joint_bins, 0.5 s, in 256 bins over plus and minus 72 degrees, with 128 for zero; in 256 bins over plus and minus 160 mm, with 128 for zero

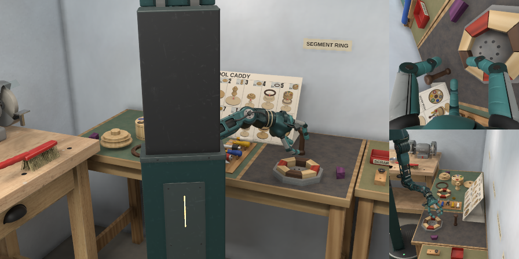R joints 64 -7 110 -41 -28 -129, 240 -432 105, 21 -64 -74, 4 76 -65, 58, tips 0 -38 153, 32 18 152, -32 19 153. Torso joints 710. Base. Camera -1321 22 760, 94 -4 -35, -6 -100 -2

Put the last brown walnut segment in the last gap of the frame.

116 108 150 107 117 142 101 128 128 128 128 128 128 128 128 128 128 128 128 128
